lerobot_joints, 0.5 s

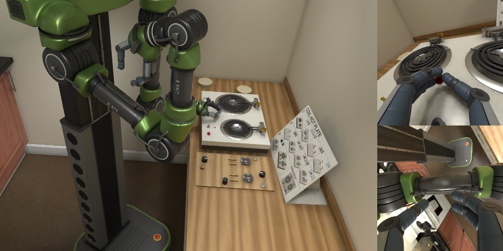R joints -1 61 118 -1 112 1, 303 -216 1597, -47 -1 -88, 88 0 -47, 40, tips 0 -29 145, 12 28 146, -12 28 146. L joints 95 -16 89 64 -74 -15, 226 606 967, 51 80 -32, 71 -60 -37, 3, tips 0 11 145, 12 -4 145, -12 -14 147. Torso joints 825. Base. Camera 830 -824 2049, -38 69 -62, 85 52 6
{"right_j1.pos": -1.2, "right_j2.pos": 61.3, "right_j3.pos": 118.5, "right_j4.pos": -0.8, "right_j5.pos": 112.4, "right_j6.pos": 0.6, "right_grip.pos": 32, "right_thumb_x.pos": 0.0, "right_thumb_y.pos": -29.1, "right_thumb_z.pos": 145.4, "right_index_x.pos": 11.5, "right_index_y.pos": 27.9, "right_index_z.pos": 146.3, "right_middle_x.pos": -11.5, "right_middle_y.pos": 27.9, "right_middle_z.pos": 146.3, "left_j1.pos": 94.9, "left_j2.pos": -15.8, "left_j3.pos": 89.4, "left_j4.pos": 64.3, "left_j5.pos": -73.9, "left_j6.pos": -15.1, "left_grip.pos": 3, "left_thumb_x.pos": 0.0, "left_thumb_y.pos": 11.5, "left_thumb_z.pos": 145.2, "left_index_x.pos": 11.5, "left_index_y.pos": -4.3, "left_index_z.pos": 144.7, "left_middle_x.pos": -11.5, "left_middle_y.pos": -13.7, "left_middle_z.pos": 147.3, "t1.pos": 824.9, "forward.pos": 0.0, "left.pos": 0.0, "turn_left.pos": 0.0}

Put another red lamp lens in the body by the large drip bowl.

{"right_j1.pos": -1.2, "right_j2.pos": 61.3, "right_j3.pos": 118.5, "right_j4.pos": -0.8, "right_j5.pos": 112.4, "right_j6.pos": 0.6, "right_grip.pos": 32, "right_thumb_x.pos": 0.0, "right_thumb_y.pos": -28.7, "right_thumb_z.pos": 145.5, "right_index_x.pos": 11.5, "right_index_y.pos": 28.2, "right_index_z.pos": 146.4, "right_middle_x.pos": -11.5, "right_middle_y.pos": 28.2, "right_middle_z.pos": 146.4, "left_j1.pos": 94.4, "left_j2.pos": -16.2, "left_j3.pos": 89.3, "left_j4.pos": 64.9, "left_j5.pos": -72.3, "left_j6.pos": -15.7, "left_grip.pos": 0, "left_thumb_x.pos": 0.0, "left_thumb_y.pos": 7.3, "left_thumb_z.pos": 143.8, "left_index_x.pos": 11.5, "left_index_y.pos": -5.2, "left_index_z.pos": 145.3, "left_middle_x.pos": -11.5, "left_middle_y.pos": -6.1, "left_middle_z.pos": 144.5, "t1.pos": 824.9, "forward.pos": -0.1, "left.pos": 0.1, "turn_left.pos": 0.0}
